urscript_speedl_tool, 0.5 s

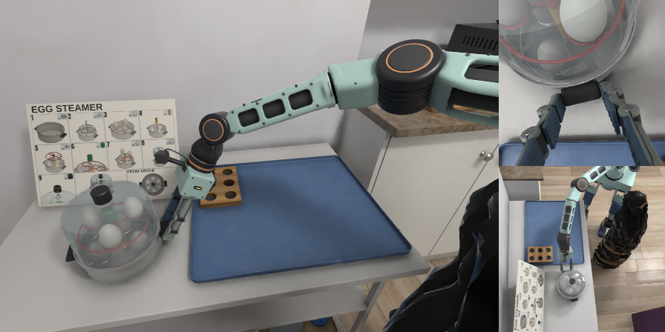R -201 488 449, -48 86 -17, -34 0 94, 49. Base. Camera 544, 0 57 82, 100 0 0

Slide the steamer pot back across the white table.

speedl(in_tool([0.013, 0.018, 0.008, 0.03, 0.00, -0.05]), a=5)
rq_move(185)
set_base([0.000, 0.000, 0.000])
